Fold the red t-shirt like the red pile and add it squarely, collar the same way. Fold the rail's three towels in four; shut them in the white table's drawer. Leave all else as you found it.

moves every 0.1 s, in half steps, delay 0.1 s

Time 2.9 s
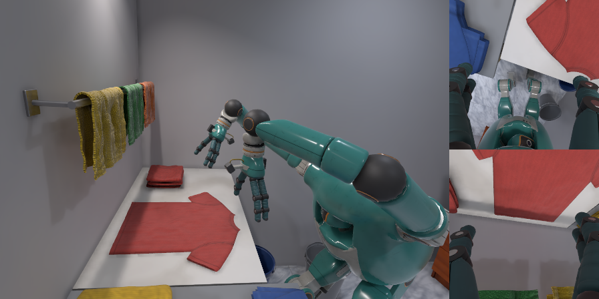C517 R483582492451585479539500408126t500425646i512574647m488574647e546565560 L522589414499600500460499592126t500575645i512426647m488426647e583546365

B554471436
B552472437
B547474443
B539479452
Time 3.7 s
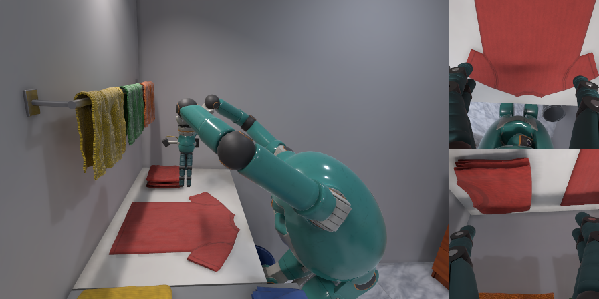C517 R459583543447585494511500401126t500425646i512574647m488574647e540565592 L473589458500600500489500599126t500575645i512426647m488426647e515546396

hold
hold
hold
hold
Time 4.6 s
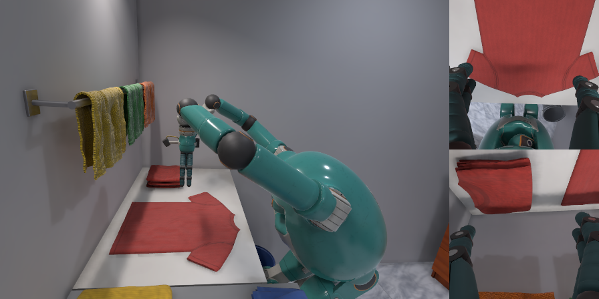C517 R459583543447585494511500401126t500425646i512574647m488574647e540565592 L475589457500600500489500599126t500573646i512428647m488428647e514546394

L522506463500506500500t500491500i500511500m500511500
L521510461500506500500t500493500i500511500m500511500
L522512459499506498500t500494500i500511500m500511500
L523516456499506498500t500494500i500511500m500511500
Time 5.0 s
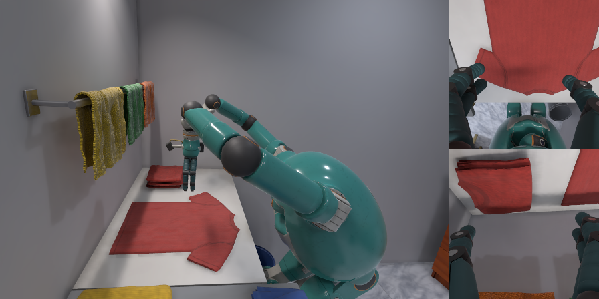C517 R459583543447585494511500401126t500425646i512574647m488574647e540565593 L479591449499600501494499600099t500560646i512443647m488443647e517546384

L525518456500508500500t500494500i500511500m500511500
L527520453500510500500t500493500i500511500m500511500
L526524451499510498500t500492500i500511500m500511500e524508450
L525528454499508498500t500491500i500512500m500512500
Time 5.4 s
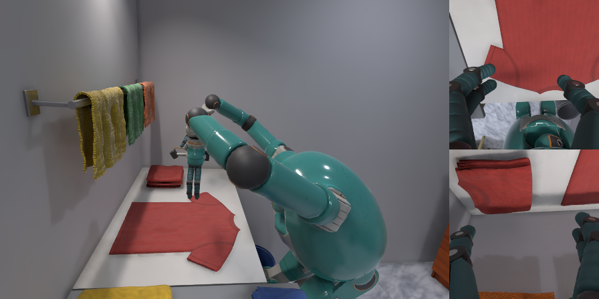C517 R459583543447585494511500401126t500425646i512574647m488574647e540565593 L485595439499600501500499600079t500552646i512457647m488457647e520549373

L525530456500510500500t500491500i500512500m500512500
L523534456500510500500t500491500i500512500m500512500
L522536459500510500500t500491500i500511500m500511500
L522538463499510498500t500489500i500506500m500506500
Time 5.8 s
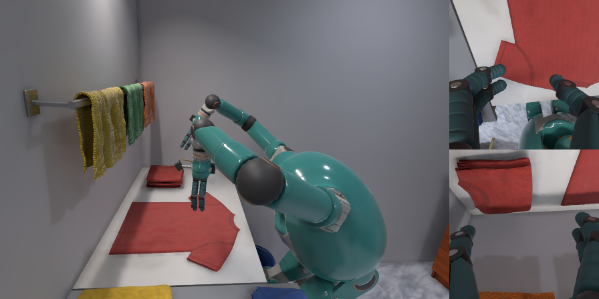C517 R459583543447585494511500401126t500425646i512574647m488574647e540565592 L491601429499600501507500600054t500542646i512470647m488470647e526552362

L518538467497510499500t500488500i500504500m500504500
L515538470500508500500t500487500
L513538475500508500500t500493498i500507498m500507498
L511540477500508500500t500496500i500501500m500501500
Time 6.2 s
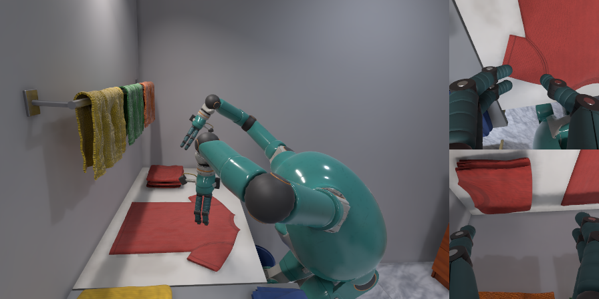C517 R459583543447585494511500401126t500425646i512574647m488574647e540565592 L495610421500600500514500599034t500528646i512477647m488477647e530557355

L511542482500506500500t500498500e513512481
L508542485500504500500
L506540487500504500500i500499500m500499500
L507540489500504500500
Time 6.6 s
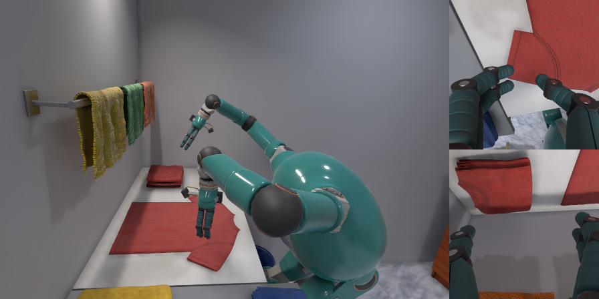C517 R459583543447585494511500401126t500425646i512574647m488574647e540565592 L497619417500600500519500598028t500524646i512479647m488479647e532560350

L505538490500504500500
L504536492500504500500
L503532495500504500500
L501518497
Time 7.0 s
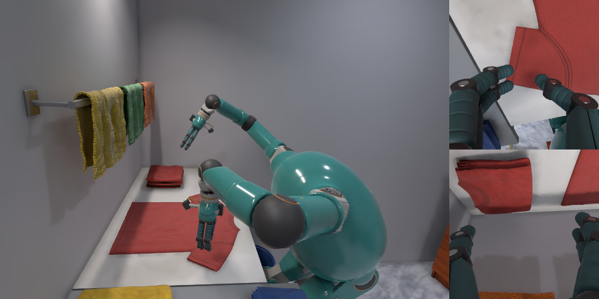C517 R459583543447585494511500401126t500425646i512574647m488574647e540565592 L498628415500600500522500598028t500523646i512478647m488478647e533564348

hold
L500500500
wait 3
R501500502
R501500504
R501500504500502500500
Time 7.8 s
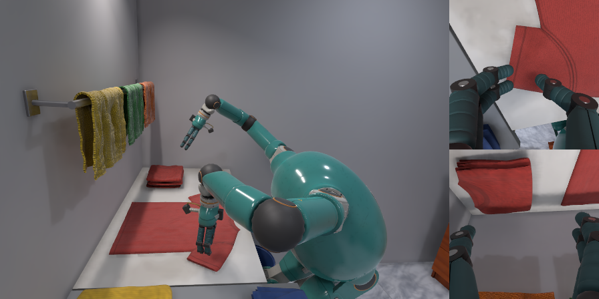C517 R459583543447585494511500401126t500425646i512574647m488574647e540565593 L498630414500600500523500597028t500523646i512478647m488478647e533565348

R502500506500504500500
R504498507
R505498509500504500500
R503500509500504500500
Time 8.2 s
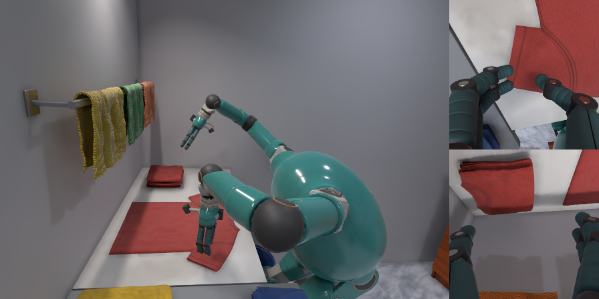C517 R460582544447585495509500400126t500425646i512574647m488574647e541565593 L498630414500600500523500597028t500523646i512478647m488478647e533565348

R504500511498504501500
R506500513498506501500
R507500515498506501500
R505502515498506501500
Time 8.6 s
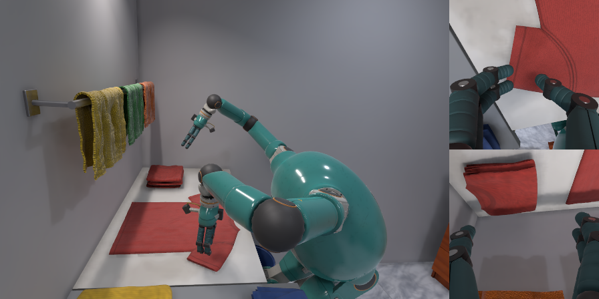C517 R461582547447585496505499400126t500425646i512574647m488574647e542566594 L498630414500600500523500597028t500523646i512478647m488478647e533565348

R505504515497506499500
R508504516497508499500
R508504516497508499500
R507506515496506499500
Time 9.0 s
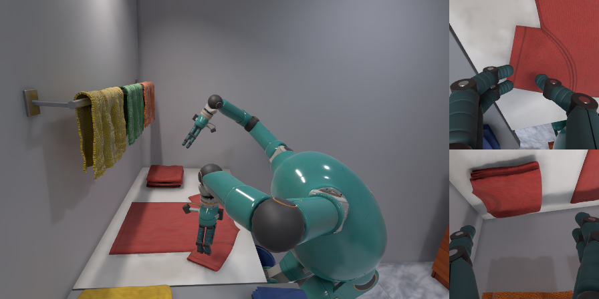C517 R462583550447585498500497400126t500425646i512574647m488574647e544566596 L498630414500600500523500597028t500523646i512478647m488478647e533565348

R507508515496508499500
R508510516495508497500
R506512513493506498500e511508509
R504514511493506498500e509510510
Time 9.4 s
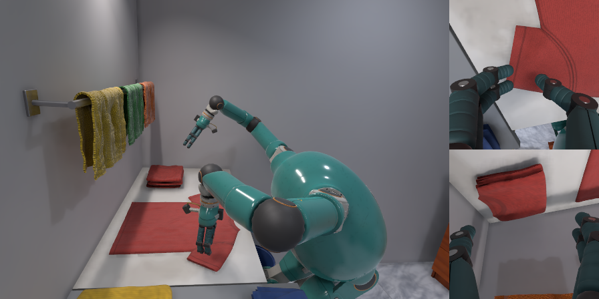C517 R464585554448585498495494400126t500425646i512574647m488574647e547568597 L498630414500600500523500597028t500523646i512478647m488478647e533565348

R505516509493506498500e505512509
R504518505491506497500e495528510
R503520501491506497500e492532509
R501524497488506496500e488536508
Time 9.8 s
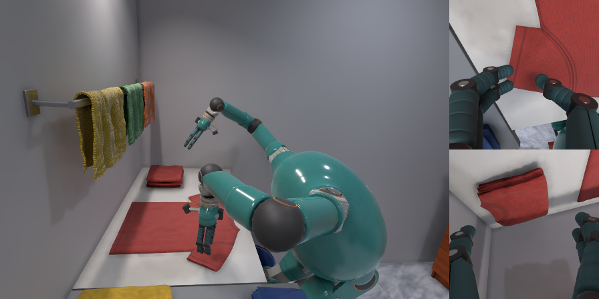C517 R465588556449586496490489401126t500425646i512574647m488574647e549570599 L498630414500600500523500597028t500523646i512478647m488478647e533565348

R499528492485504494500e487534506
R499530485487502494500e484532503
R498524482489500493500e484526501
R498522480490500495500e483522499
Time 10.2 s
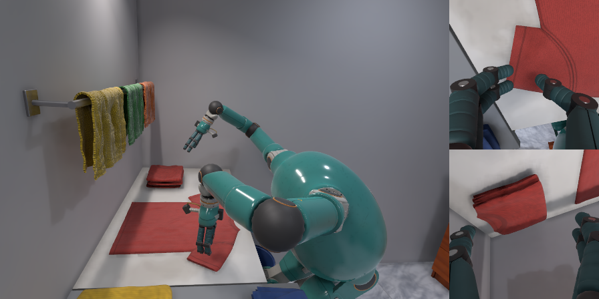C517 R465593554451587490487481403126t500425646i512574647m488574647e546577600 L498630414500600500523500597028t500523646i512478647m488478647e533565348

R496522474490500495500e480522498
R496522470492498494500e475522496
R496518463492496494500e475516494
R497518459492494494500e474512492
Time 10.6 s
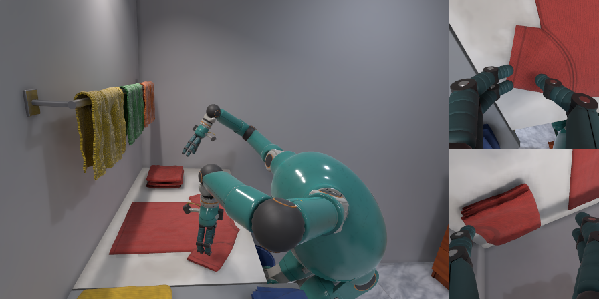C517 R465598549455588483486475404126t500425646i512574647m488574647e542582600 L498630414500600500523500597028t500523646i512478647m488478647e533565348

R498516456494494494500e467514488
R498514454494492494500
R498512450494492494500
R499508448496492495500e465502482
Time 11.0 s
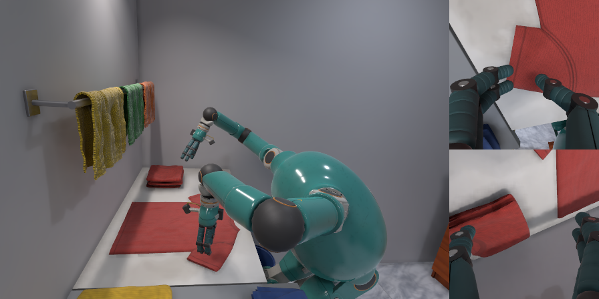C517 R464601539461589477489471405126t500425646i512574647m488574647e535585597 L498630414500600500523500597028t500523646i512478647m488478647e533565348

R501506447498490494500e467494482
R502504449500490494500e466492480
R504502448501490496500e468488479
R506502449503490497500e467488477
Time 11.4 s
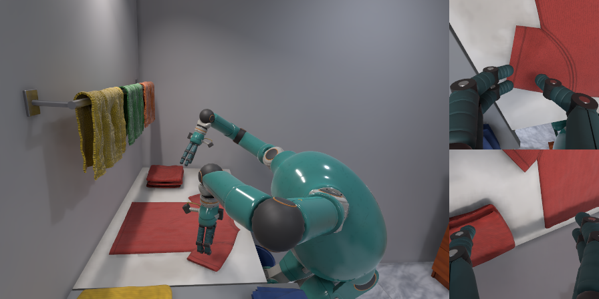C517 R464603527467590473495470405126t500425646i512574647m488574647e528584593 L498630414500600500523500597028t500523646i512478647m488478647e533565348

R507500451503490497500e470488478
R508498453503492497500e472484478
R510496454506492498500e473478477
R511496458508492499500e479474480
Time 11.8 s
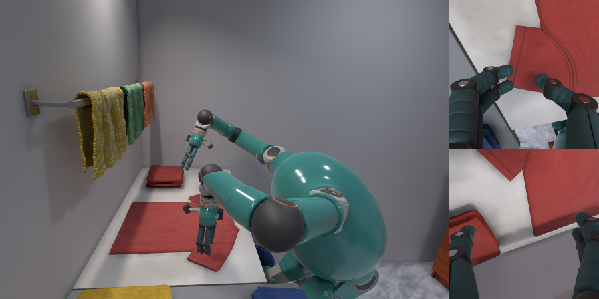C517 R466603516471592473501472404126t500425646i512574647m488574647e521581588 L498630414500600500523500597028t500523646i512478647m488478647e533565348

R511496463508492499500e480470477
R510494467508492499500e483472480
R511492471508494499500e484470478
R512494473508496499500e487470479
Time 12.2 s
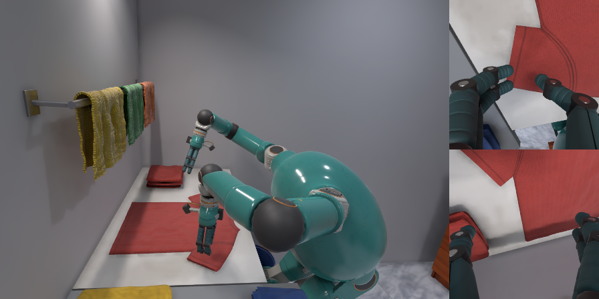C517 R469602508473594478506479403126t500425646i512574647m488574647e516575583 L498630414500600500523500597028t500523646i512478647m488478647e533565348

R511494475509496501500e487474479
R510492480509496501500e489472478
R509494482509496501500e494470483
R508494487509498501500e497470484
